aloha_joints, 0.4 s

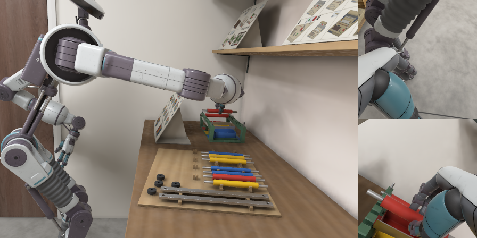R joints 104 31 -87 67 137 -37 -64, 915 4 973, 16 43 -89, 32 83 45, 18, tips 21 39 153, 34 76 155, 9 77 155. L joints -34 35 8 128 49 -87 -62, -4 355 619, -53 33 -78, -1 92 40, 119, tips 21 14 152, 30 -130 154, 6 -130 154. Torso joints 455. Base. Camera -14 -1360 1280, 42 88 -23, 91 -42 6
[-0.600, 0.614, 0.136, 2.232, 0.863, -1.517, -1.075, 1.00, 0.021, 0.014, 0.152, 0.030, -0.130, 0.154, 0.006, -0.130, 0.154, 1.821, 0.537, -1.524, 1.169, 2.389, -0.641, -1.117, 0.15, 0.021, 0.039, 0.153, 0.034, 0.076, 0.155, 0.009, 0.077, 0.155, 0.455, 0.000, 0.000, 0.000]

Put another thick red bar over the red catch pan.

[-0.601, 0.613, 0.135, 2.232, 0.861, -1.516, -1.075, 1.00, 0.021, 0.014, 0.152, 0.030, -0.130, 0.154, 0.006, -0.130, 0.154, 1.762, 0.357, -1.454, 0.941, 2.427, -0.676, -1.239, 0.03, 0.024, 0.058, 0.147, 0.032, 0.066, 0.152, 0.008, 0.068, 0.151, 0.456, 0.000, 0.000, 0.000]
